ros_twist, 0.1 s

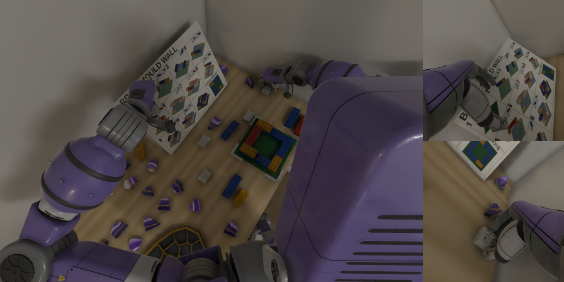R 654 -252 20, 12 -17 -98, 81 59 0, 26, tips 15 25 124, 24 66 126, 6 66 125, -10 40 63. L 534 209 278, 25 -4 -97, -95 17 -26, 71, tips 15 -4 124, 24 -90 125, 6 -90 126, -10 -40 66. Base. Camera 197 125 769, 35 -7 -94, -27 -96 -2

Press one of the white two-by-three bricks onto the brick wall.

right_twist: {linear: {x: -0.029, y: 0.011, z: 0.148}, angular: {x: 0.00, y: 0.00, z: 0.18}}
right_gripper: {position: 0.010}
right_thumb: {thumb_x: 0.000, thumb_y: 0.000, thumb_z: 0.000}
right_index: {index_x: 0.000, index_y: 0.000, index_z: 0.000}
right_middle: {middle_x: -0.004, middle_y: -0.010, middle_z: 0.000}
right_ring: {ring_x: 0.000, ring_y: 0.000, ring_z: 0.000}
left_twist: {linear: {x: 0.000, y: 0.000, z: 0.000}, angular: {x: 0.00, y: 0.00, z: 0.00}}
left_gripper: {position: 0.071}
left_thumb: {thumb_x: 0.000, thumb_y: 0.000, thumb_z: 0.000}
left_index: {index_x: 0.000, index_y: 0.000, index_z: 0.000}
left_middle: {middle_x: 0.000, middle_y: 0.000, middle_z: 0.000}
left_ring: {ring_x: 0.000, ring_y: 0.000, ring_z: 0.000}
cmd_vel: {linear: {x: 0.000, y: 0.000}, angular: {z: 0.00}}
